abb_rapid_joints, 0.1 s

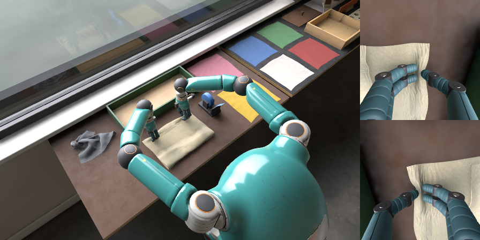R joints 111 39 -84 62 -84 82 46, 618 -95 15, -5 0 -100, -100 -1 5, 7, tips 0 -11 141, 12 13 144, -12 13 144. L joints 112 44 -88 67 -81 79 47, 612 120 14, -5 -1 -100, 100 0 -5, 6, tips 0 10 141, 12 -13 144, -12 -12 144. Torso joints 369. Base. Camera -69 425 1119, 49 -35 -80, -61 -79 -2
T_ROB_R: MoveAbsJ [111.4,39.4,-83.6,62.4,-83.8,82.3,46.1], vmax, fine, tool0;
T_ROB_R: g_MoveTo 6.9;
T_ROB_R: Set_thumb [0.0,-11.2,141.4];
T_ROB_R: Set_index [11.5,13.1,144.0];
T_ROB_R: Set_middle [-11.5,12.5,143.9];
T_ROB_L: MoveAbsJ [112.4,44.3,-87.6,67.4,-80.7,79.2,46.5], vmax, fine, tool0;
T_ROB_L: g_MoveTo 6.1;
T_ROB_L: Set_thumb [0.0,10.5,141.1];
T_ROB_L: Set_index [11.5,-13.2,143.7];
T_ROB_L: Set_middle [-11.5,-12.2,143.5];
Set_torso [369.0];
Set_base [0.0,0.0,0.0];

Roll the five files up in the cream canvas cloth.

T_ROB_R: MoveAbsJ [111.2,39.4,-83.6,62.6,-83.9,82.2,46.3], vmax, fine, tool0;
T_ROB_R: g_MoveTo 1.9;
T_ROB_R: Set_thumb [0.0,-8.7,141.0];
T_ROB_R: Set_index [11.5,10.7,143.5];
T_ROB_R: Set_middle [-11.5,9.4,143.5];
T_ROB_L: MoveAbsJ [112.2,44.3,-87.6,67.4,-80.7,79.1,46.6], vmax, fine, tool0;
T_ROB_L: g_MoveTo 0.2;
T_ROB_L: Set_thumb [0.0,6.8,139.8];
T_ROB_L: Set_index [11.5,-8.0,142.5];
T_ROB_L: Set_middle [-11.5,-7.9,142.4];
